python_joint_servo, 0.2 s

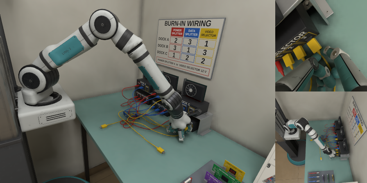R joints 37 46 95 -120 -22 -90, 651 -340 816, 54 0 -84, -84 0 -54, 39, tips 0 28 100, 9 -2 148, 16 22 108, -16 22 108, -8 -1 147. Torso joints 633. Base. Camera 16 -758 1305, 56 75 -36, 81 -58 6
arm.servo_j([0.643, 0.804, 1.655, -2.100, -0.389, -1.569])
arm.gripper.move(0.039)
arm.move_thumb(0.000, 0.028, 0.100)
arm.move_index(0.009, -0.002, 0.148)
arm.move_middle(0.016, 0.022, 0.108)
arm.move_ring(-0.016, 0.022, 0.108)
arm.move_little(-0.008, -0.001, 0.147)
torso.move(0.633)
base.move(0.000, 0.000, 0.000)

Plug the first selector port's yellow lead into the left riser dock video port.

arm.gripper.move(0.038)
arm.move_index(-0.006, 0.000, 0.139)
arm.move_little(0.007, -0.003, 0.138)
